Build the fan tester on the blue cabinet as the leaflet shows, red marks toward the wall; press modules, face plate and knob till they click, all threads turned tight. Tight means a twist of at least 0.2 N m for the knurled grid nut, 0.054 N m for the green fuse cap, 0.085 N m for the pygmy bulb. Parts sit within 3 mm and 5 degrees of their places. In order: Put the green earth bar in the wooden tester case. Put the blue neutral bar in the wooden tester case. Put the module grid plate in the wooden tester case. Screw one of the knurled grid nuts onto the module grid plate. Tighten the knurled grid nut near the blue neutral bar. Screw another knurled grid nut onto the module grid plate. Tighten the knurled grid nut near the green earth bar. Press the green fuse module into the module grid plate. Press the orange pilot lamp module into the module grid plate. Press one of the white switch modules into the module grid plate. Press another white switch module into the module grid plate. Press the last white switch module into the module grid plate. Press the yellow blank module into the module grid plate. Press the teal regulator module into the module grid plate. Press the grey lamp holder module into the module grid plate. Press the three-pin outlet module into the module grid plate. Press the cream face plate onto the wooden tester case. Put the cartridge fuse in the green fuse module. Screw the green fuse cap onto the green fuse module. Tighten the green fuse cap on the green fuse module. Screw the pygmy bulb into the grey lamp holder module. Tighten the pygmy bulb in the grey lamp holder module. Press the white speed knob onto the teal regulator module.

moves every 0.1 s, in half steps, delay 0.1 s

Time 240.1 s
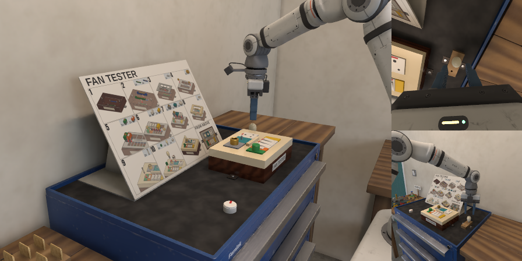C518 R547575527500600499513500599038e597485455

R500510500
R501526498
R501538498
R501536498
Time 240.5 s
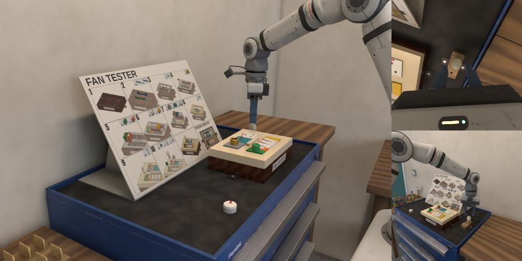C518 R547579526500600499513500599038e597485456

R500528500
R500522500
R500514500
hold
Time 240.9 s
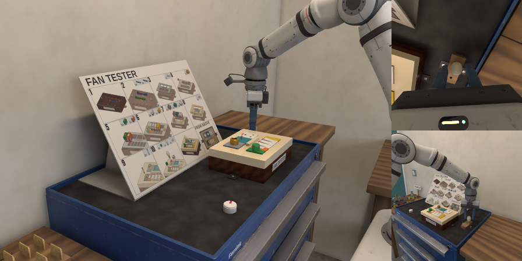C518 R547584526501600499513501599038e596486457

hold
R500498500502500501482
hold
R500500500500500500500
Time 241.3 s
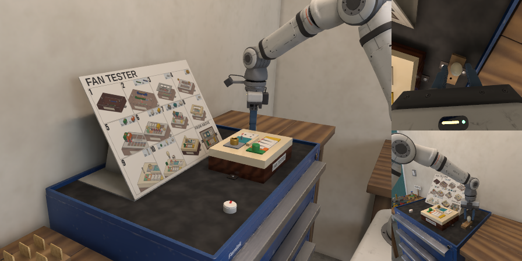C518 R547584526500600500513500599034e596486457

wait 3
R500500500500500500495
hold
hold
R500488500
R500470497500498500500
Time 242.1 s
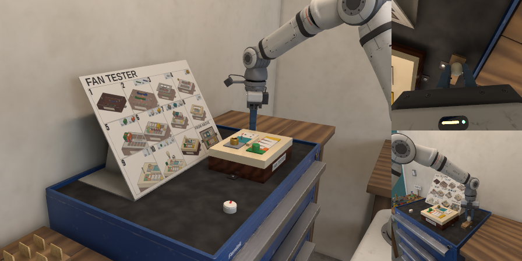C518 R547584526500600500513500599025e596486457

R497440492500490500500
R494416482500478500500
R487408463500454500500
R480420443500430500500
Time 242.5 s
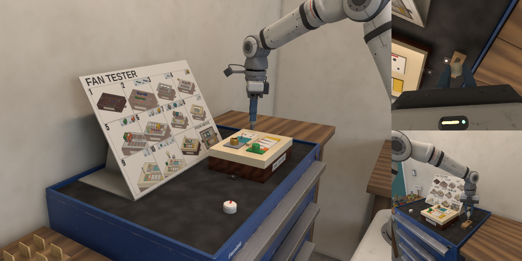C518 R546570524500600500501500600025e599482450

R475450431500414500500
R473480427498406499500
R471496426498404499500
R471498426500404500500
